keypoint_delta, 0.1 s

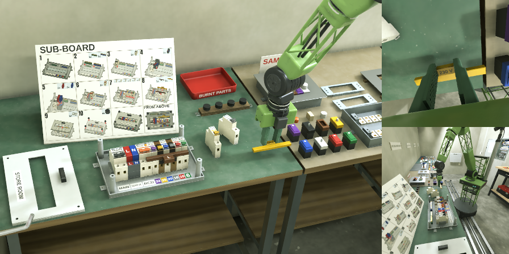R 299 1131 1392, -5 100 0, 94 5 33, 29. Base. Camera 1165, 3 61 79, 100 -5 0

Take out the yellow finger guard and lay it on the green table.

R503526499514501507487499498 B500500500
